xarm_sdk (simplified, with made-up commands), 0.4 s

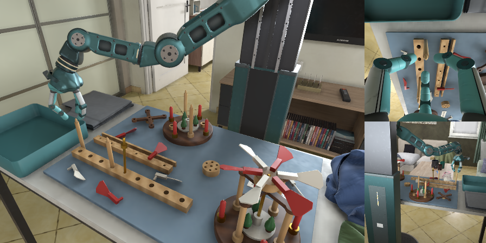R 439 -489 172, 0 0 -100, -87 50 0, 38, tips 0 -28 152, 23 14 152, -23 13 152. Base. Camera 860 179 566, -74 -43 -52, -51 86 1
arm.set_servo_cartesian([439.2, -489.2, 172.0, 179.8, -0.1, -119.9])
arm.set_gripper_position(217)
arm.move_thumb(0.0, -27.6, 152.3)
arm.move_index(23.4, 13.5, 152.2)
arm.move_middle(-23.3, 13.4, 152.4)
base.move(0.0, 0.0, 0.0)

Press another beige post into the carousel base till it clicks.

arm.set_servo_cartesian([438.4, -490.0, 167.0, 180.0, -0.3, -119.8])
arm.set_gripper_position(189)
arm.move_thumb(0.0, -24.1, 152.3)
arm.move_index(20.4, 12.0, 152.2)
arm.move_middle(-20.3, 11.9, 152.4)
